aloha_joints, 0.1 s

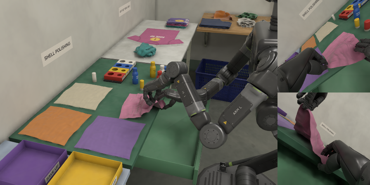R joints 28 16 -69 97 -53 -66 86, 498 7 781, 71 3 -71, 71 3 71, 29, tips 15 20 125, 21 64 126, 4 65 126, -13 63 122, -28 90 109. L joints 35 22 -25 117 20 -97 28, 496 159 893, 5 -1 -100, -99 10 -5, 0, tips 15 -41 124, 22 -52 126, 2 -47 124, -13 -47 122, -28 -49 109. Torso joints 269. Base. Camera 227 1194 1553, 27 -82 -50, -95 -30 -1
[0.609, 0.388, -0.435, 2.040, 0.344, -1.695, 0.485, 0.00, 0.015, -0.041, 0.124, 0.022, -0.052, 0.126, 0.002, -0.047, 0.124, -0.013, -0.047, 0.122, -0.028, -0.049, 0.109, 0.482, 0.281, -1.212, 1.694, -0.920, -1.146, 1.493, 0.30, 0.015, 0.020, 0.125, 0.021, 0.064, 0.126, 0.004, 0.065, 0.126, -0.013, 0.063, 0.122, -0.028, 0.090, 0.109, 0.269, 0.000, 0.000, 0.000]

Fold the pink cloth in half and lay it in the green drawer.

[0.609, 0.388, -0.435, 2.040, 0.344, -1.695, 0.485, 0.00, 0.021, -0.082, 0.100, 0.018, -0.025, 0.112, 0.005, -0.038, 0.119, -0.013, -0.047, 0.122, -0.027, -0.050, 0.109, 0.481, 0.281, -1.213, 1.693, -0.920, -1.146, 1.493, 0.13, 0.015, 0.020, 0.124, 0.021, 0.056, 0.125, 0.004, 0.058, 0.126, -0.013, 0.058, 0.122, -0.027, 0.090, 0.109, 0.269, 0.000, 0.000, 0.000]
